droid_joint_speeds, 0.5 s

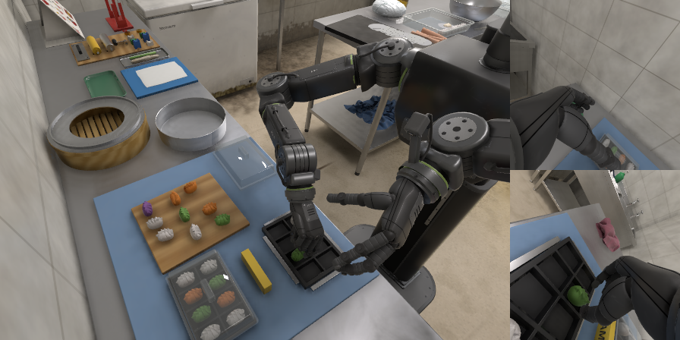R joints 62 43 -73 113 68 -53 -26, 486 -44 60, 34 1 -94, 5 100 3, 19, tips 13 17 104, 13 62 105, 5 37 61, -8 34 56, -18 33 50. L joints 134 32 -120 125 -128 69 3, 545 59 315, 65 -59 -48, -61 -78 14, 81, tips 13 10 103, 18 -89 104, 3 -90 105, -11 -90 102, -24 -88 86. Torso joints 708. Camera 772 182 671, -40 -57 -72, -82 57 0

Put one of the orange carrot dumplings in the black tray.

[0.04, 0.40, 0.21, -0.19, 0.58, -0.03, -0.59, 0.76, 0.000, 0.000, 0.000, 0.000, 0.000, 0.000, 0.000, 0.000, 0.002, 0.000, 0.000, 0.000, 0.000, 0.000, 0.000, 0.00, 0.00, 0.00, 0.00, 0.00, 0.00, 0.00, 0.00, 0.000, 0.000, 0.000, 0.000, 0.000, 0.000, 0.000, 0.000, 0.000, 0.000, 0.000, 0.000, 0.000, 0.000, 0.000, 0.000]
